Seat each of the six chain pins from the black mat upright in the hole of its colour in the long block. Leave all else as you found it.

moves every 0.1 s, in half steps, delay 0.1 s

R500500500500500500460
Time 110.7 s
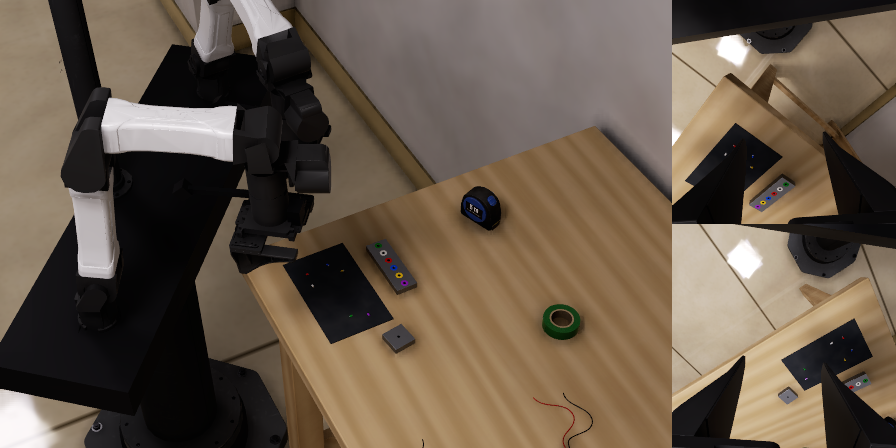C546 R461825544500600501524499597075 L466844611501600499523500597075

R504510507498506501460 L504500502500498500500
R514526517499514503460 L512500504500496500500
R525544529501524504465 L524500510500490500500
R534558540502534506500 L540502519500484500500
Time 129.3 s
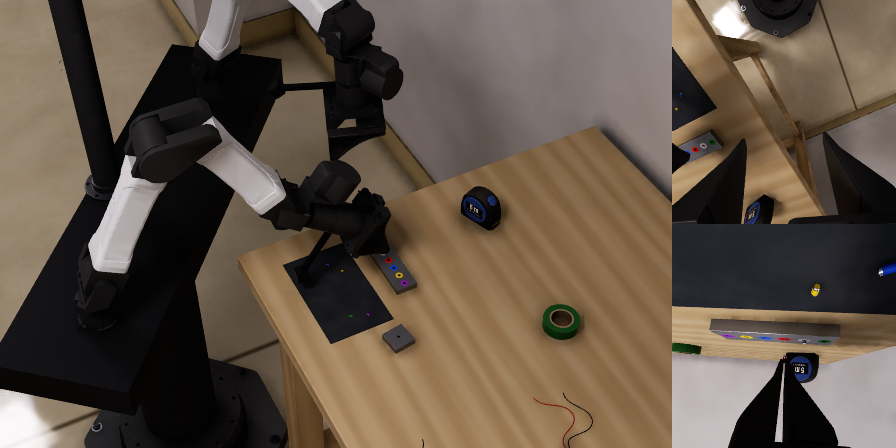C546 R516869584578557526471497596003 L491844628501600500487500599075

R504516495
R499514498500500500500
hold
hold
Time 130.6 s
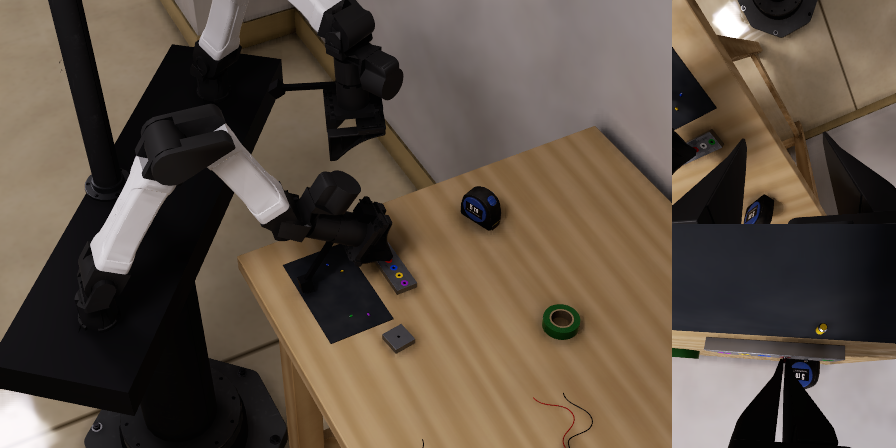C546 R518873584579555527470496595003 L491844628501600500487500599075

hold
R494506499
R494498499499498503512
R495498496
hold
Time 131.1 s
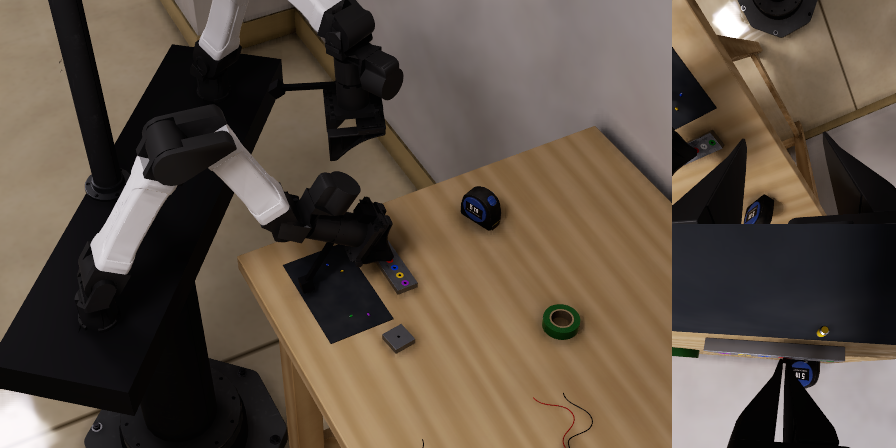C546 R518873584579554528470496595013 L491844628501600500487500599075

hold
R498496497
R499484498500500500500
R500476500501500497500
R500478500
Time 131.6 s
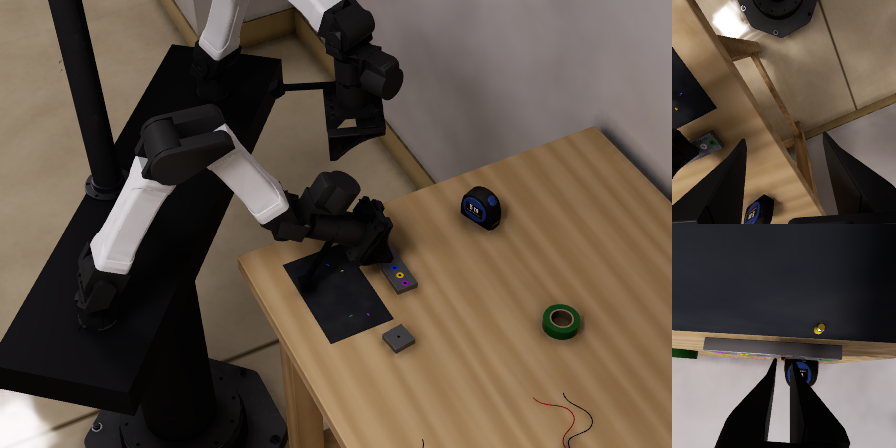C546 R517872584579555528469496595015 L491844628501600500487500599075

hold
hold
hold
R496488491497498507500
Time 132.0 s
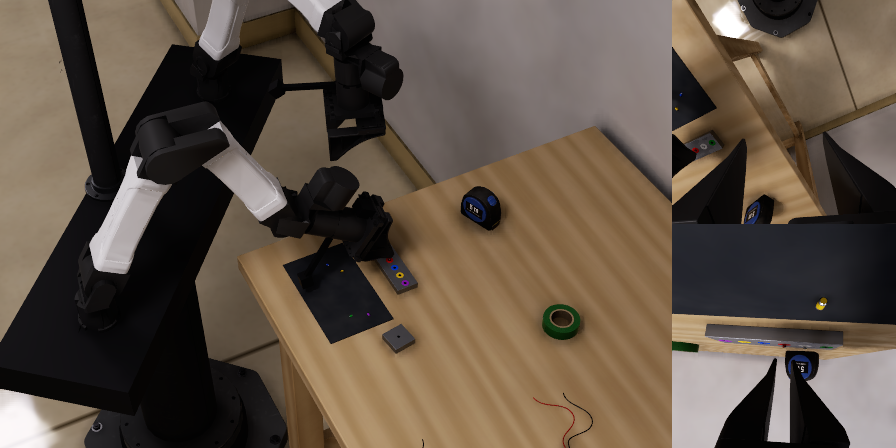C546 R517870585580553528469496595015 L491844628501600500487500599075

R495480479495494513500
R494478473493492522500
R489482469490492528500
R482490466487490535500
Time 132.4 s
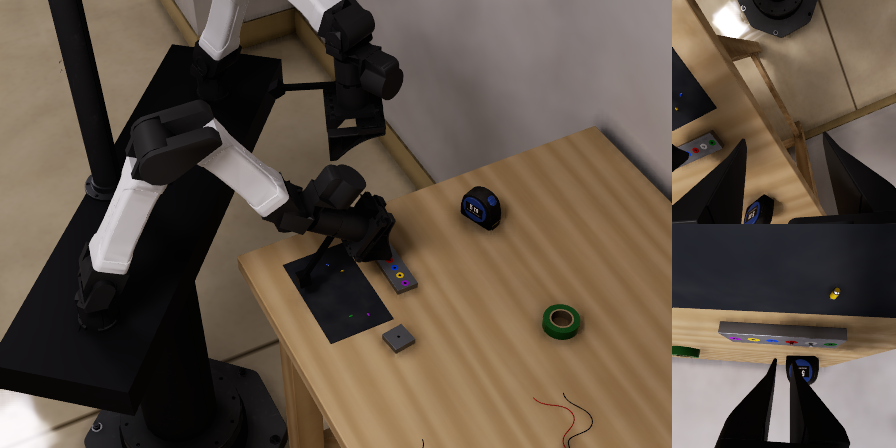C546 R516868581574561529467496594015 L491844628501600500487500599075

R479496466487490535500
R480496467487490535500
R480498467486490533500
R478502464485490535500
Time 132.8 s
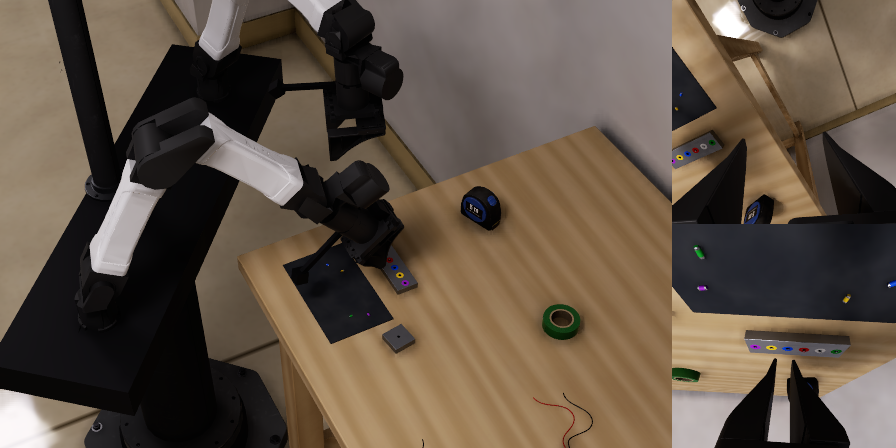C546 R512867575555579526462496592015 L491844628501600500487500599075

R477504462482492534500
R477506462482492534500
R478506464484490533500
R478506464484490533500
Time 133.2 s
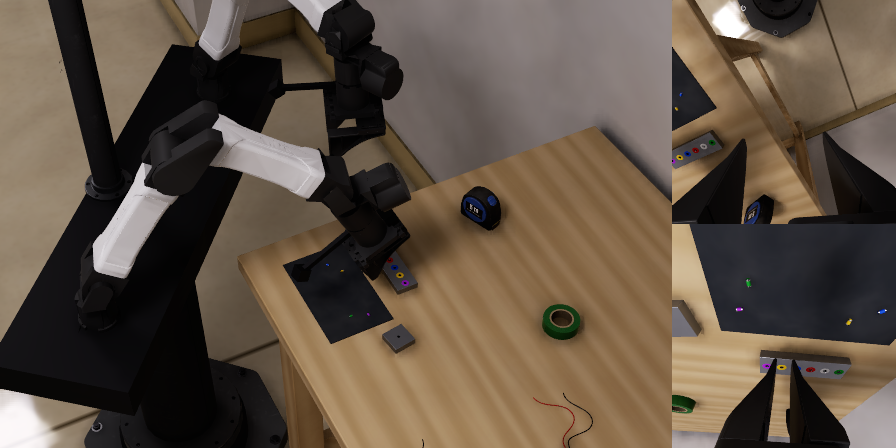C546 R508867567531593518456498590015 L491844628501600500487500599075

R478506464481490532500
R478510464480488531500
R478512464481488530500
R480514467482490527500
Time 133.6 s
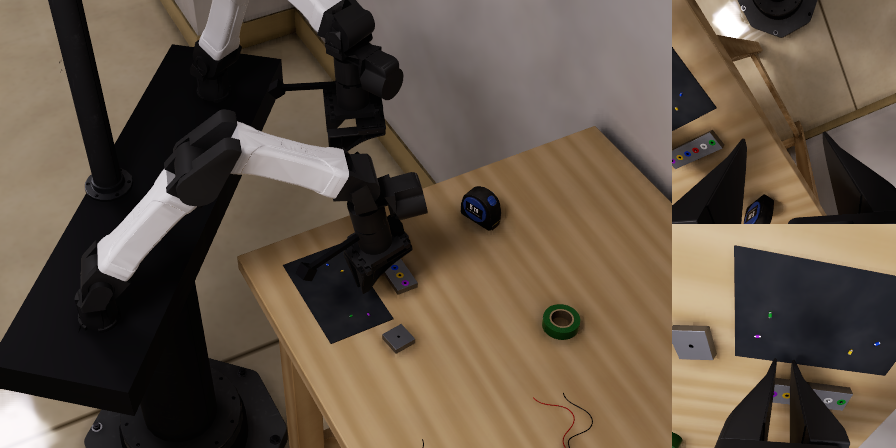C546 R503868560509599507450499587015 L491844628501600500487500599075

R484514470484492523500
R489516473486494519500
R492516481490496514500
R495514489
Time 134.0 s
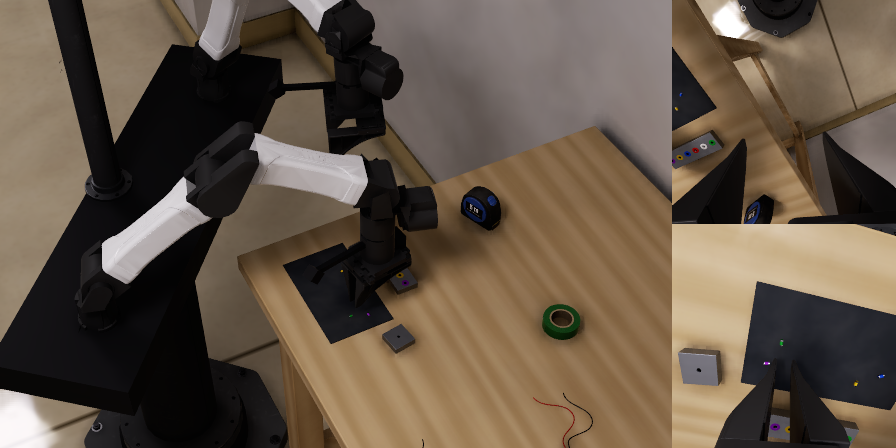C546 R501870555496600498446499584015 L491844628501600500487500599075

R497514492496498505500
R498514494
R498516494
R498512497
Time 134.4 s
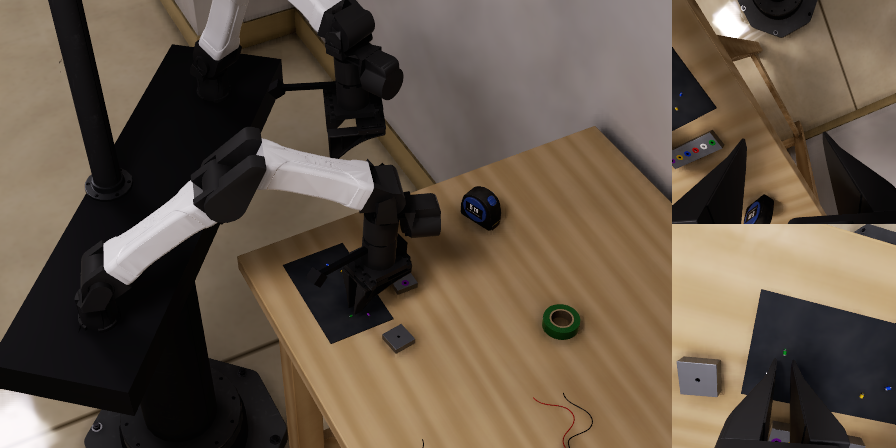C546 R500872554492600495445500584015 L491844628501600500487500599075

hold
hold
R499512498
R500518500501500502500
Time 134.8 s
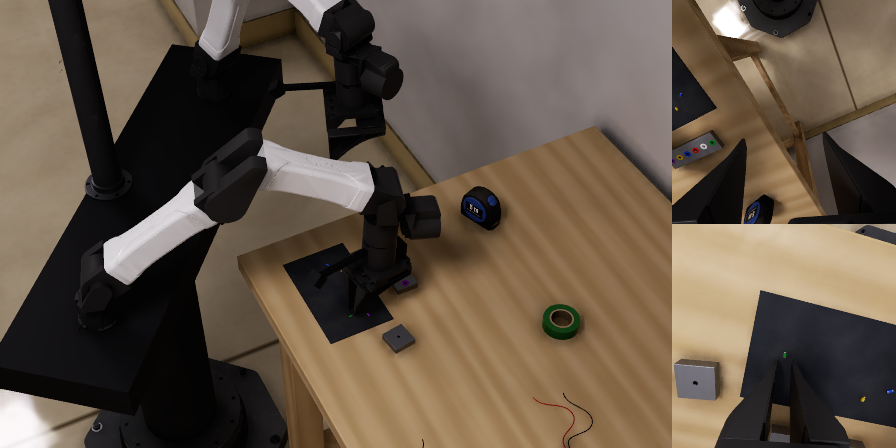C546 R500873554492600495445500584015 L491844628501600500487500599075

R499518498
R498516501499498503500
R501514497
R502514499
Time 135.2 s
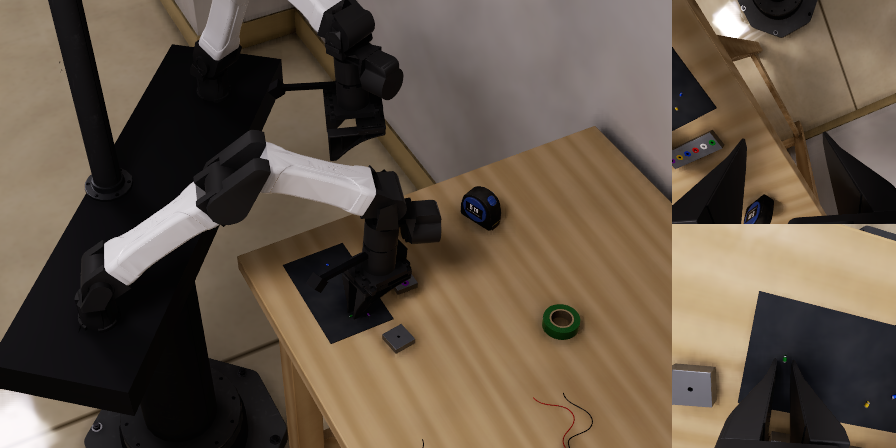C546 R500876554491599495445499583015 L491844628501600500487500599075

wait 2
R500512500499500503493
hold
R500514500500500500500
hold
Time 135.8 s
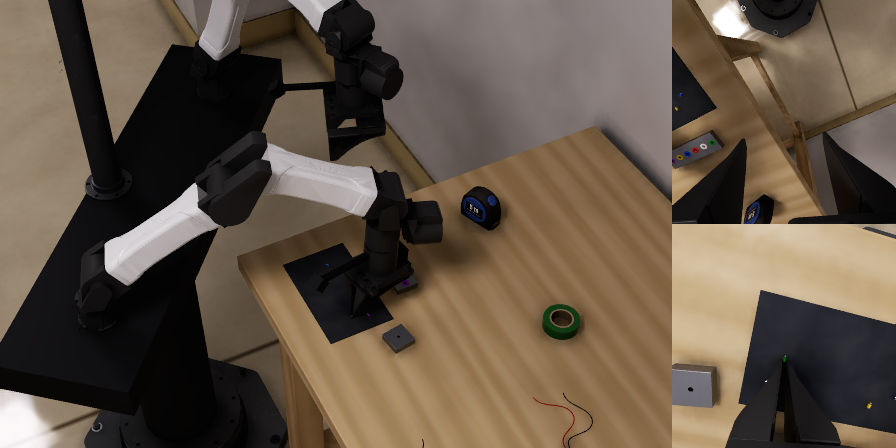C546 R500876554490599495445499583005 L491844628501600500487500599075

R497514499501500502495
hold
hold
hold
R502490499500500500500
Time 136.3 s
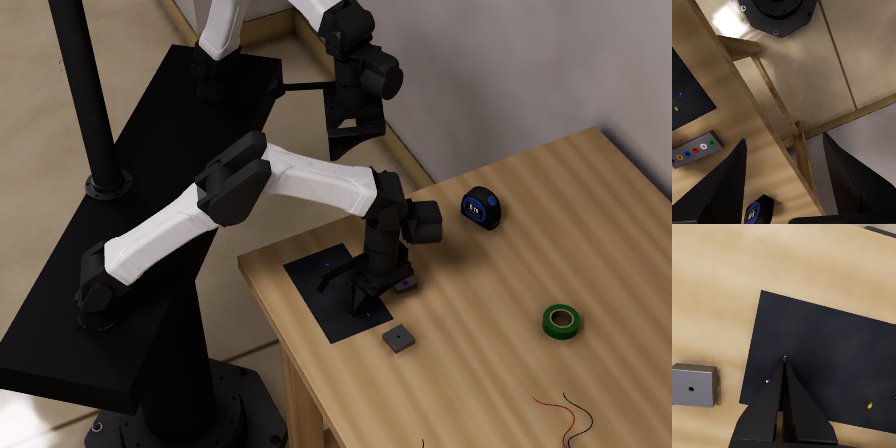C546 R500876554491600495445499583002 L491844628501600500487500599075

R504470499502500496500
R510468518508500490500
R514474534514502481500
R516478542518506473500
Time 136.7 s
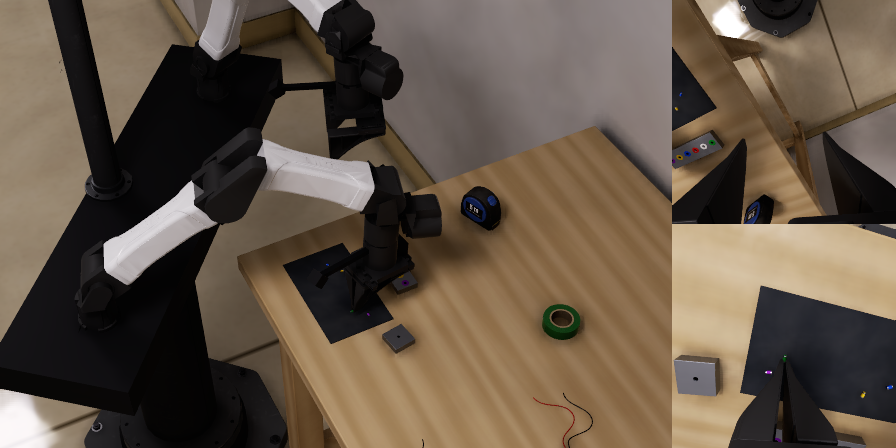C546 R501872556495600498445499583002 L491844628501600500487500599075

R516476549522506468500
R517478554522506465500
R514480556522506465500
R513486554522506465500
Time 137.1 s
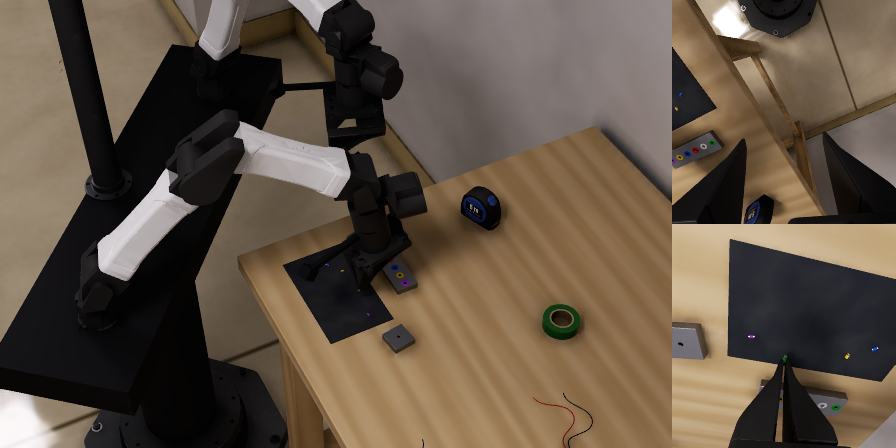C546 R504869565517598512448498586002 L491844628501600500487500599075

R513488551522504465500
R514488553522504465500
R514488553522504465500
R514490553522504465500
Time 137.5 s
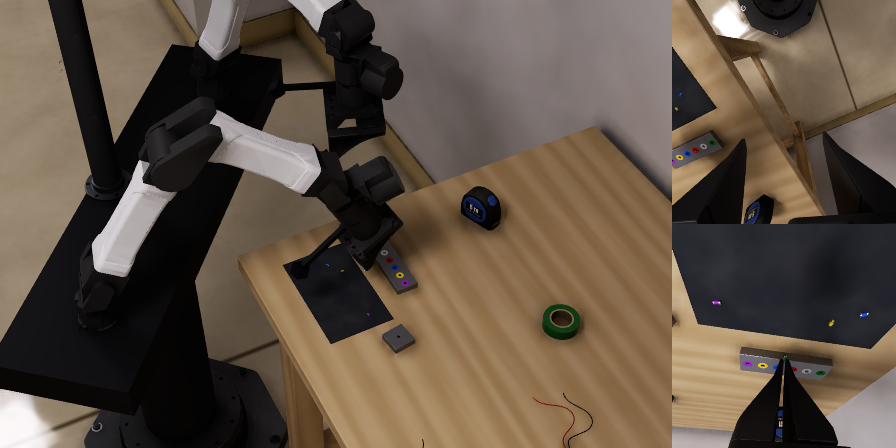C546 R507867576539588525451497587002 L491844628501600500487500599075

R513492551520504465500
R515494550519506463500
R515496550519506463500
R512504543516506470500
